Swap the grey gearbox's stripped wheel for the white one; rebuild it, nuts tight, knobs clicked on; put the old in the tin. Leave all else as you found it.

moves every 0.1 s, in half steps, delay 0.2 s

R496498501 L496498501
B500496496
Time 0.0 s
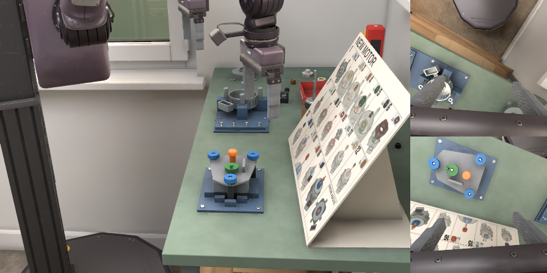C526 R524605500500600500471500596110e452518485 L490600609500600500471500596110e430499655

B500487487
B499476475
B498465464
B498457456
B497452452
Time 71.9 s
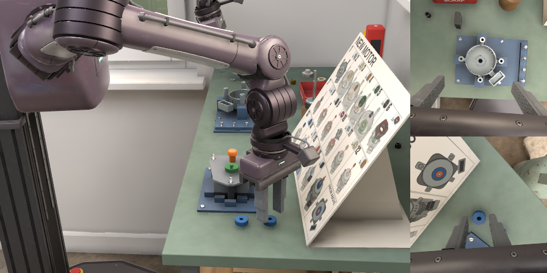C526 R524637453501600500423500436033e457540431 L512610590529595495485500401110e456525657

R494446547498584501500e505460526
R492472560501590502500e515474524
R491490569500592500500
R490498572500592500500
R492498571502592499500
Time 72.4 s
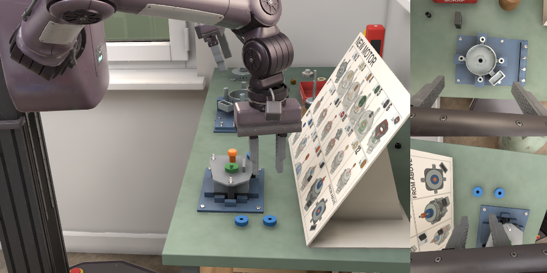C526 R523620462500600500400500501033e456529436 L511610591529595495485500401110e456525657

R491498569502592499500
R490498570500590500500
R491498569500588500500
R492500565502582499500
R494506547502564499500e526514514
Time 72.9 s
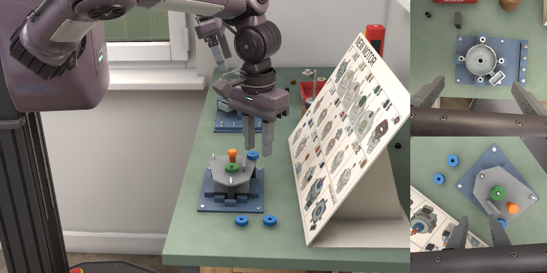C526 R521620482500600499437501578033e462529441 L511610590529595495485500401110e456525657

R495510527503542501500
R496508512503522501500
hold
hold
hold
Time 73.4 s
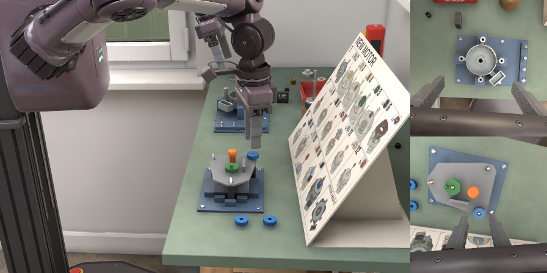C526 R520622493500600500485500599033e468531444 L511610591529595495485500401110e456525657

hold
R499518498499516498500
R497536499499530498500
R496540500500526500500
R498530501500516500500
R498514501
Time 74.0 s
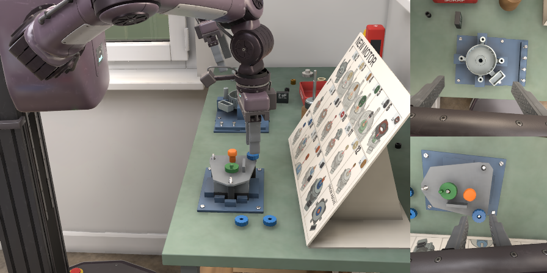C526 R520626493500600500496500600033e469533443 L511610591529595495485500401110e456525657

R498502501500502500467
hold
hold
hold
hold
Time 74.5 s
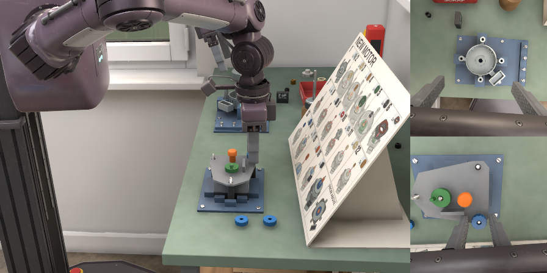C526 R520630493500600500504500600033e470535444 L511610591529595495485500401110e456525657

hold
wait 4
R496498500
hold
hold
R497498499500450500500
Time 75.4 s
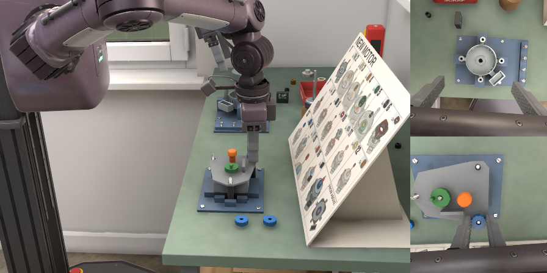C526 R520630493500600500504500600024e470535443 L511610591529595495485500401110e456525657

R497498499500400500500
R497498499500386500500e502486512
R497500499500386500500
R497500499498384501500
R497498499498384501500
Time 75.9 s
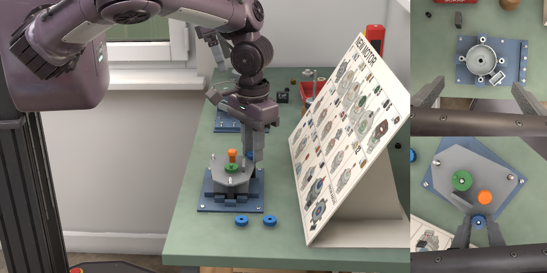C526 R520630493500600500438500578024e469532445 L511610591529595495485500401110e456525657

R497498499500384500500e499484513
R497498499500384500500e501500504
R497498499500384500500e503500503
R497498499500384500500e505500502
R497498499500384500500e505502502
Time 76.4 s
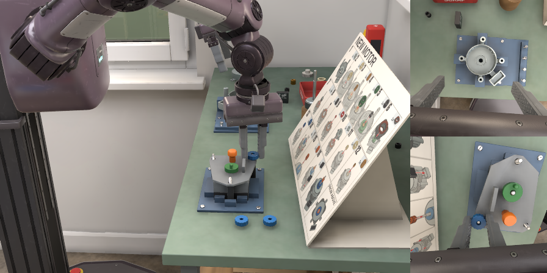C526 R520630493500600500402500478024e469528447 L511610591529595495485500401110e456525657

R497498499500386500500e504500505
R497498499500386500500e503502503
R497498499500384500500
R497498499500384500500e503502503
R497498499500384500500e504504500
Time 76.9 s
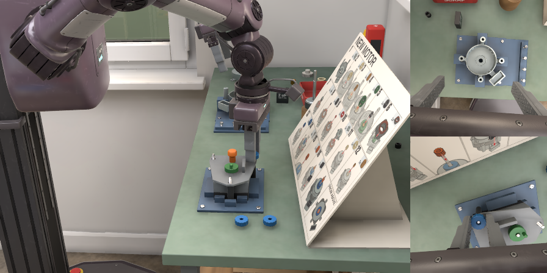C526 R519630493500600500476500403024e469528447 L511610591529595495485500401110e456525657

R497498499500384500500e504504500
R497498499500384500500e503500503
R497498499500384500500e504500505
R497498499500384500500e503502503
R498498501500384500500e505502502
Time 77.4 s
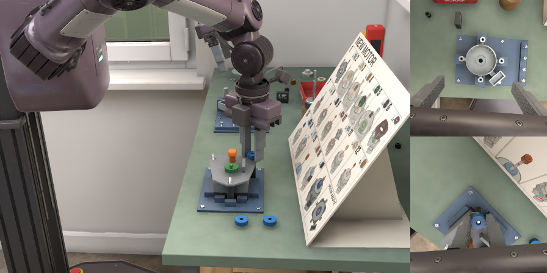C526 R519630493500600500577500436024e469528447 L511610591529595495485500401110e456525657

R497498499500384500500e505502502
R497498499500384500500
R497498499500394500510e501488515
R496498500500434500506
hold
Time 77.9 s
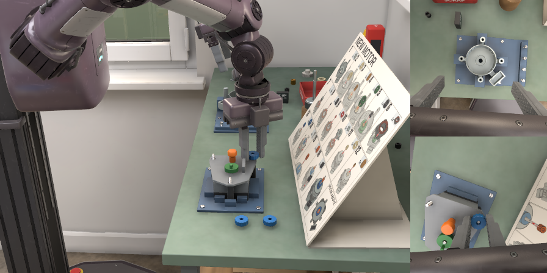C526 R520630493500600500591500541024e469527448 L511610591529595495485500401110e456525657

hold
hold
R497500499
R498500501500500500500
hold
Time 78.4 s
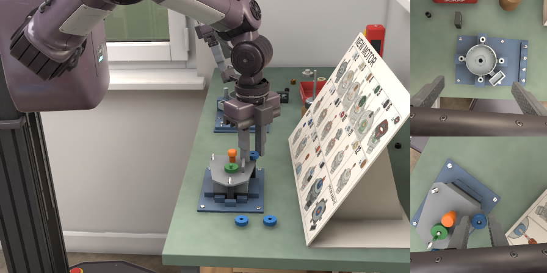C526 R519630493500600500582500557030e468526449 L511610591529595495485500401110e456525657

hold
R497498499500550500500
R497498499500600500500
R498500501500614500500e508524488
R498498501500616500500
R498498501500616500500
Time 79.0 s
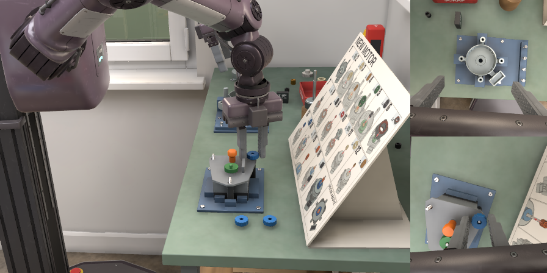C526 R519630493500600500599500512030e468527448 L511610591529595495485500401110e456525657

R498498501500616500500e507522491
R498500501500616500500
R497500499500616500500
R497498499499616498500
R498498501499614498500
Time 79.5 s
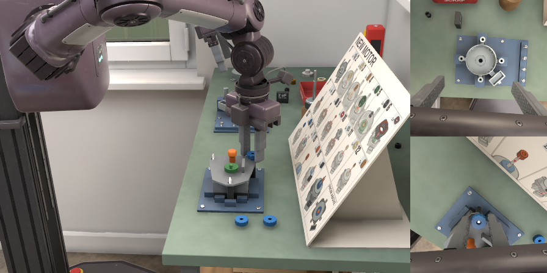C526 R519630493500600500555500416030e470533444 L511610591529595495485500401110e456525657

R498498501500614500500e505496507
R498498501500616500500
R498498501500616500500
R496500501501616502500e502494506
R489502506503616501500
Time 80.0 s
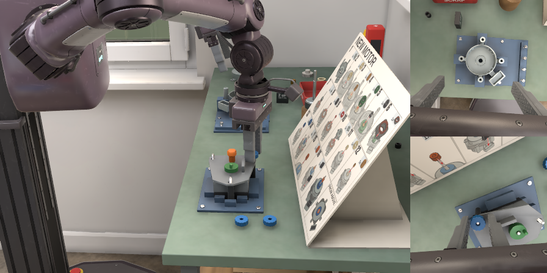C526 R520629493501600499449500414030e470534444 L512610591529595495485500401110e456525657

R489500506500616500500
R494500502500616500500e504498505
R500500500500616500500
R500498500500616500500
R498498501500616500500e503500503
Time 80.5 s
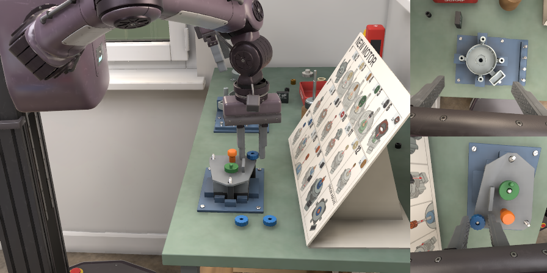C526 R519630493500600499400500508030e470534444 L511610591530595495485500401110e456525657

R497498499500616500500
R498498501502616499500e501496504
R498500501502616499500
R497498499500608500470
R497498499500566500500
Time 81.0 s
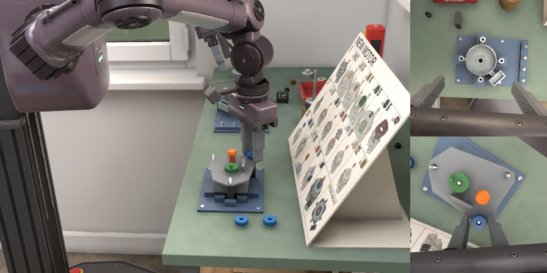C526 R519630493500600500464500593030e470534444 L511610591529595495485500401110e456525657

R498500501500522500500
hold
hold
hold
R497500499500490500500
R497500499500450500500
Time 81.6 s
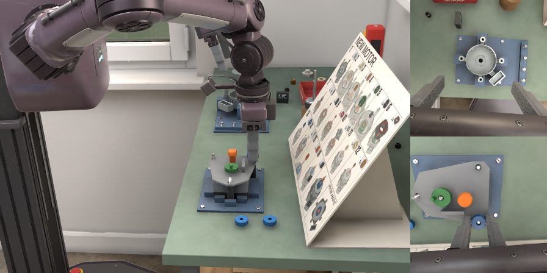C526 R519630493500600500504500600024e470535443 L511610591529595495485500401110e456525657

R497500499500406500500
R497500499500388500500
R497500499500386500500
R498500501500384500500e500486513
R498500501500384500500
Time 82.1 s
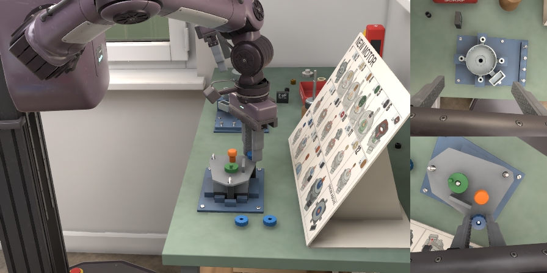C526 R520630493500600500447500585024e469532445 L511610591529595495485500401110e456525657

R498500501500384500500
R496500500500384500500e504496505
R496500500500384500500e505502502
R497500499500384500500e505502502
R497500499500384500500e505504502
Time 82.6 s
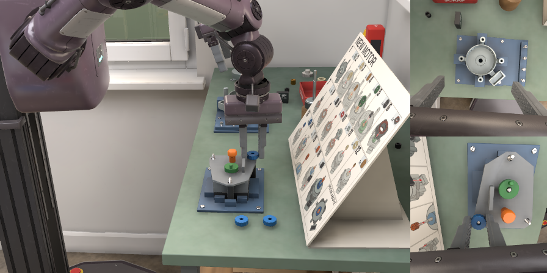C526 R519630493500600500401500489024e468528447 L511610591529595495485500401110e456525657

R497500499500384500500e504500505
R496500500500386500500e503502503
R496500500500386500500e504498505
R496500500500384500500e504504500
R496500500500384500500e503502503
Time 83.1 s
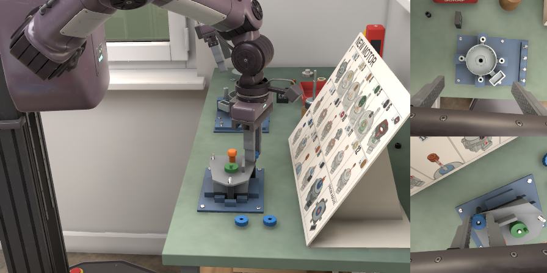C526 R520630493500600500466500406024e469528447 L511610591529595495485500401110e456525657

R496500500500384500500e504506500
R497500499500384500500e503502503
R497500499500384500500e505504502
R497500497500384500500e504502500
R497500497500384500500e503500503
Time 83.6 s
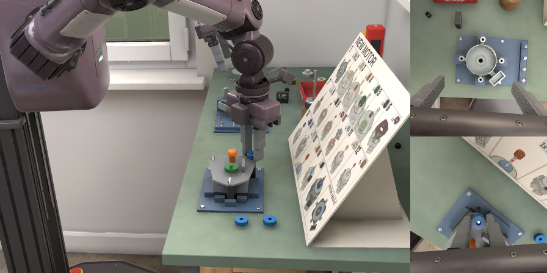C526 R520630493500600500569500428024e469528448 L511610591529595495485500401110e456525657

R497500499500384500500e503502503
R497500499500384500500
R497500499500392500510e500486513
R497500499499434498506
R497500499500478500500
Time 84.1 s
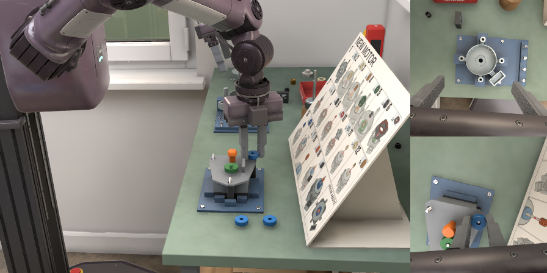C526 R520630493500600500595500531024e468527448 L511610591529595495485500401110e456525657

hold
hold
hold
hold
hold
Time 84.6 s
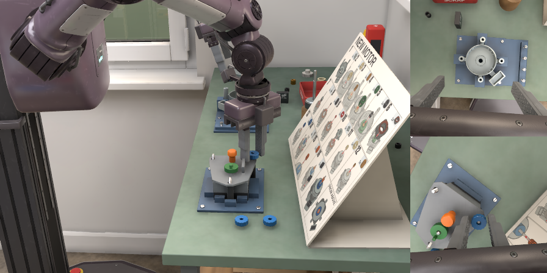C526 R519630493499600500582500558030e468526449 L511610591529595495485500401110e456525657

R498498501499550498500
R498498501499600498500
R497498499500614500500e508524486
R497498499500616500500
R497500499500616500500
R500498500500616500500e507522491
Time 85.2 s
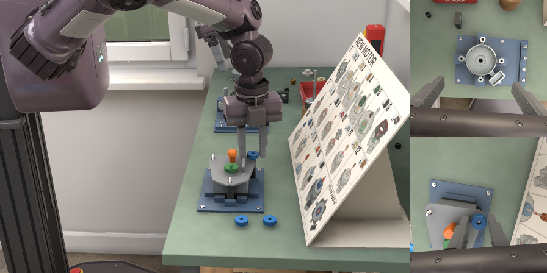C526 R519630493500600500600500502030e469529447 L511610591529595495485500401110e456525657

R498498501500616500500
R498500501500616500500
R498500501499616498500e504504500
R498498501499614498500
R498498501500614500500e503500503
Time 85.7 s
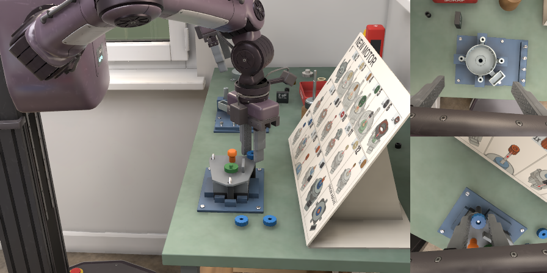C526 R519630493500600500545500411030e470534444 L511610591529595495485500401110e456525657

R498498501500616500500
R498498501500616500500
R496500500500616500500e502496506
R489502506503616501500
R495496504500616500500
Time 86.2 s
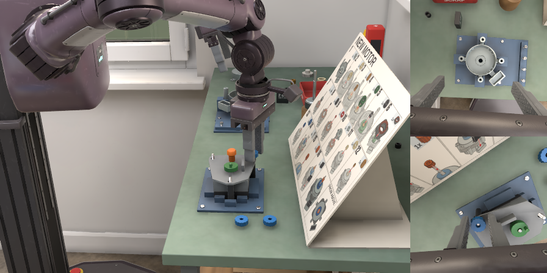C526 R520629492501600499440500420030e470535443 L512610590529595495485500401110e456525657

R494500500500616500500e504498505
R499500498500616500500
R500498500500616500500e503500503
R500498500500616500500e504498505
R498498501500616500500
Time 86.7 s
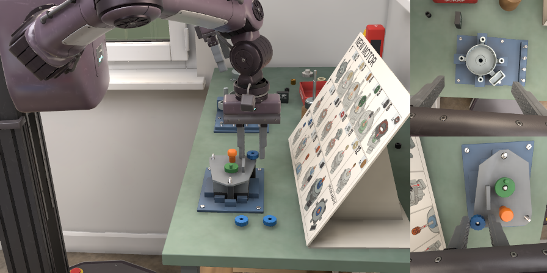C526 R519630493500600500402500519030e470534444 L511610591530595495485500401110e456525657

R498498501500616500500e503498503
R497500499500616500500
R498498501499608498470
R498500501500566500500
hold
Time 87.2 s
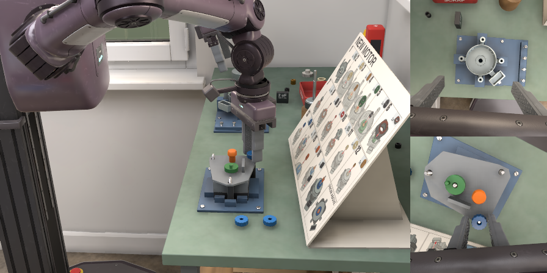C526 R519630493500600500475500597030e470534444 L511610591529595495485500401110e456525657

hold
R497498499
R497498499499500498500
R497498499499492498500
R497498499500450500500
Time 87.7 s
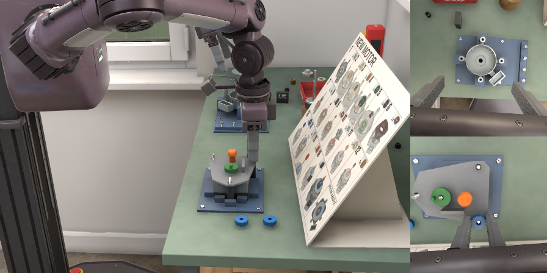C526 R520630493500600500503500600024e470535443 L511610591529595495485500401110e456525657

R497498499500406500500
R497498499500388500500
R497498499500386500500
R497498499500384500500e501484515
R497498499498384501500
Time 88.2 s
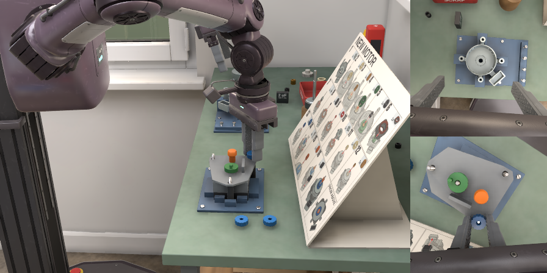C526 R520630493500600500447500585023e469532445 L511610591529595495485500401110e456525657

R497498499498384501500
R497498499500384500500e502496506
R497498499500386500500e504504500
R497498499500386500500e505502502
R497498499500384500500e503500503
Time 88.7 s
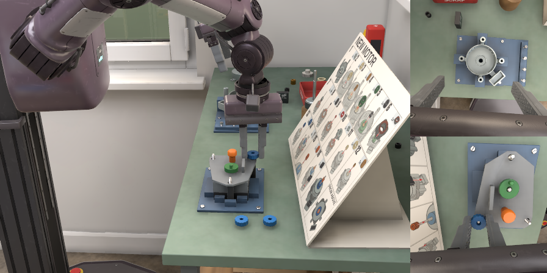C526 R520630493500600500401500489023e468528447 L511610591529595495485500401110e456525657

R497498499500384500500e505504502
R497498499500384500500e505504502
R497498499500384500500e504500505
R497498499500384500500e503502503
R497498499500384500500
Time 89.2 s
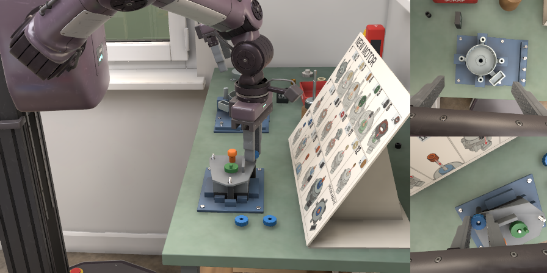C526 R520630493500600500466500406023e469528447 L511610591529595495485500401110e456525657

R497498499500384500500e503502503
R497498499500384500500e504504500
R497498499500384500500e505504502
R497498499500384500500e503500503
R497498499500386500500e504500505
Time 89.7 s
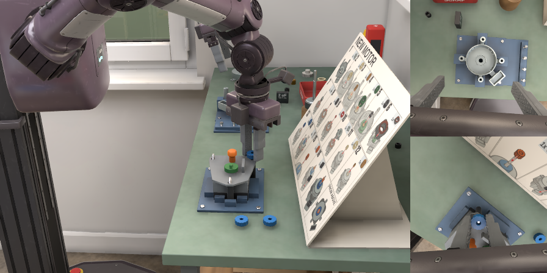C526 R520630493500600500570500428023e468528447 L511610591529595495485500401110e456525657

R497498499500386500500e503500503
R497498499500384500500
R497498499500392500510e501486515
R497498499500434500506
R497498499500478500500
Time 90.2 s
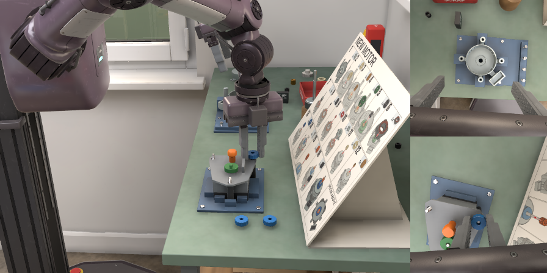C526 R520630493500600500595500531023e468527448 L511610591529595495485500401110e456525657

hold
hold
hold
hold
hold
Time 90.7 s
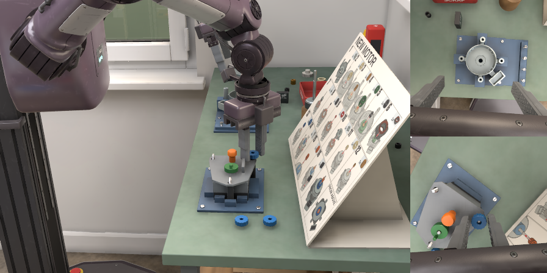C526 R519629493500600500582500557029e468526449 L511610591529595495485500401110e456525657

R498498501500548500500
R498498501500598500500
R496500500500614500500e508524486
R498498501499616498500
R498500501500616500500e509524490
R498500501500616500500
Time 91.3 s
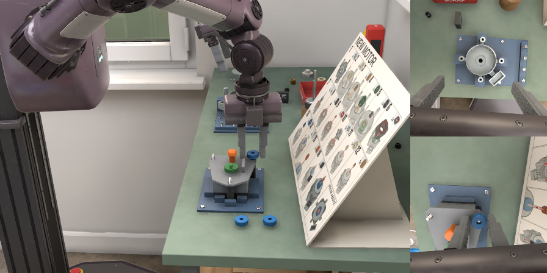C526 R519629493500600500600500490029e468529447 L511610591529595495485500401110e456525657

R498498501500616500500
R498498501500616500500e506518493
R498498501500616500500e504506500
R497500499500614500500
R498498501499614498500
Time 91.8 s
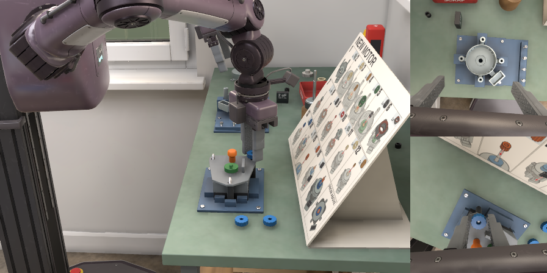C526 R519629493500600500534500406029e470534444 L511610591529595495485500401110e456525657

R498498501500616500500e504498505
R497498499500616500500
R497498499500616500500e502496506
R498500501500616500500
R498498501500616500500
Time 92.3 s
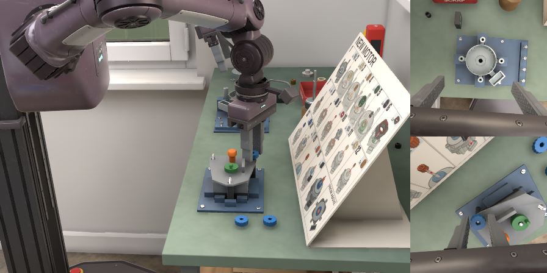C526 R519629493500600500431500428029e469534444 L511610591529595495485500401110e456525657

R496500501500616500500e504500505
R498498501500616500500
R498498501500614500500e503500503
R497500499500614500500e504496505
R497498499500616500500
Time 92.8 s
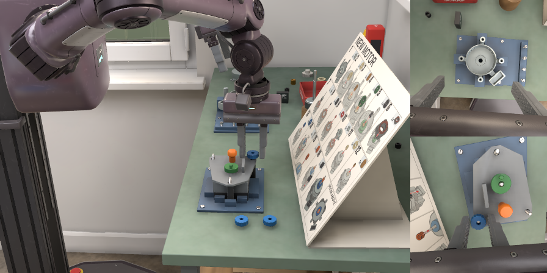C526 R519629493500600500405500530029e470534444 L511610591529595495485500401110e456525657

R498498501500616500500e503500503
R498500501500616500500
R498498501500608500470
R498498501500566500500
R497498499500522500500
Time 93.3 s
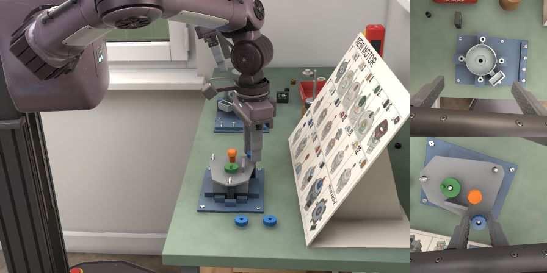C526 R519629493500600500485500599029e470534444 L511610591529595495485500401110e456525657

hold
hold
hold
R497500499500492500500
R497500499500450500500
R497498499500406500500
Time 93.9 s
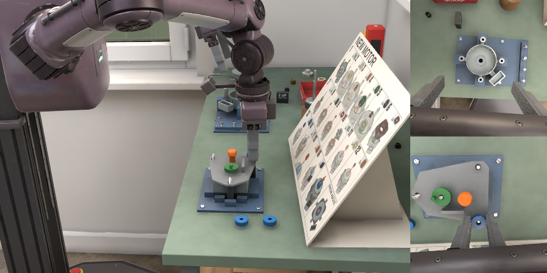C526 R519629493500600500504500600023e470535443 L511610591529595495485500401110e456525657

R497498499500388500500
R497500499500384500500
R497500499500384500500
R497500499500384500500e500486513
R497498499500384500500
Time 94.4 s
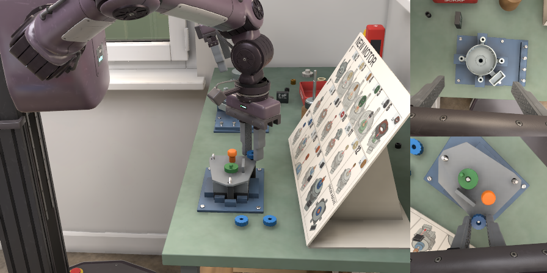C526 R520629493500600500429500571023e469530446 L511610591529595495485500401110e456525657

R497498499500384500500e504498505
R497500499500384500500
R497500499500386500500e505506502
R497498499500386500500e504506500
R497498499500384500500e505504502
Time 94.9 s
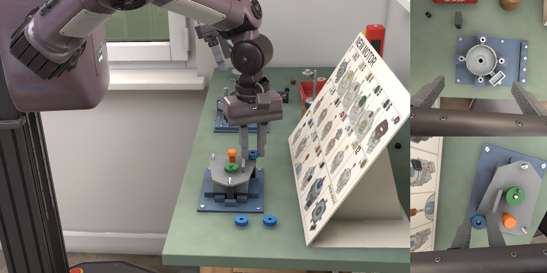C526 R520629493500600500406500467023e468527448 L512610591529595495485500401110e456525657

R497500499500384500500e506502504
R497498499498384501500e505498507
R497498499500384500500e505504502
R497498499500384500500
R497500499500384500500e504500505
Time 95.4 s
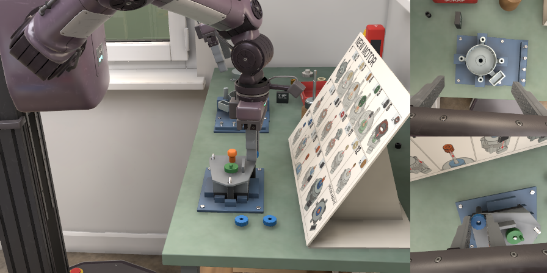C526 R520629493500600500488500401023e468528447 L511610591529595495485500401110e456525657

R497500499500384500500e505502502
R497500499500384500500e504504500
R497500499500384500500e503502503
R497498499500384500500e503500503
R497498499500384500500e505502502
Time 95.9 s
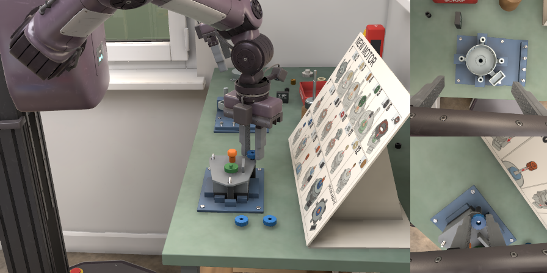C526 R520629493500600500584500446023e468528447 L511610591530595495485500401110e456525657

R497500499500386500500
R497498499500394500510
R497498499500434500506e502492510
R497500499500476500500
hold
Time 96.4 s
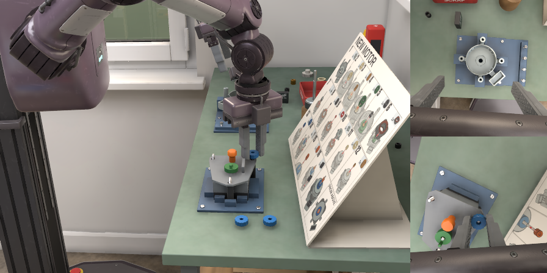C526 R519629493500600500587500549023e468525449 L511610591529595495485500401110e456525657

hold
hold
hold
hold
R498498501499550498500
R498498501499600498500
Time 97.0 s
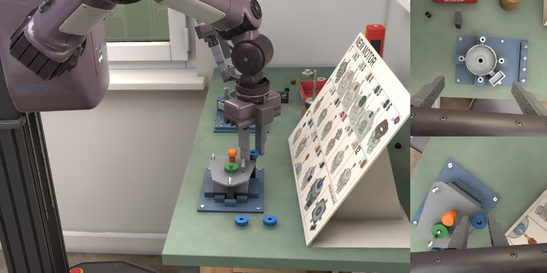C526 R519629493500600500582500558029e468526449 L511610591529595495485500401110e456525657

R496498500500614500500e508524488
R498498501500616500500
R498500501500616500500
R500498500500616500500e507522491
R500498500500616500500
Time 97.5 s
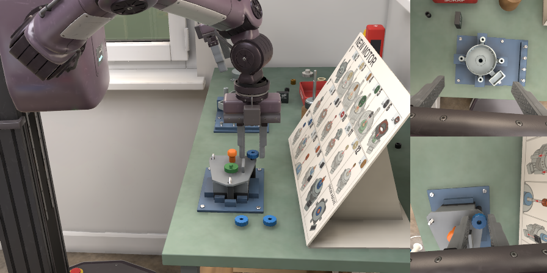C526 R519629493500600500598500479029e469530446 L511610591529595495485500401110e456525657

R497500499500614500500
R496498500499616498500e502504499
R496498501499616498500
R498498501500616500500e503500503
R500500500500616500500
